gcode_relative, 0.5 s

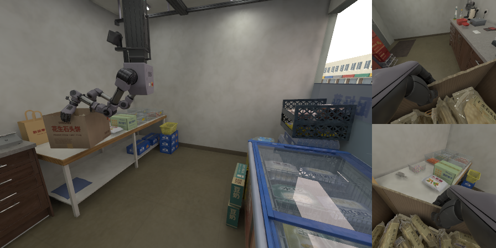R 627 -178 329, 41 15 -90, 1 -99 -16, 0, tips 14 51 120, 22 65 128, 5 67 128, -13 67 123, -32 67 109. L 622 179 329, 41 -13 -90, 0 -99 14, 0, tips 13 -46 122, 22 -60 127, 5 -61 129, -12 -61 123, -31 -60 111. Base. Camera -452 1405 651, 2 -96 -27, -100 -3 1

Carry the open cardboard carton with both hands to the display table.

M100 (base) 136.8 -30.9 -6.9
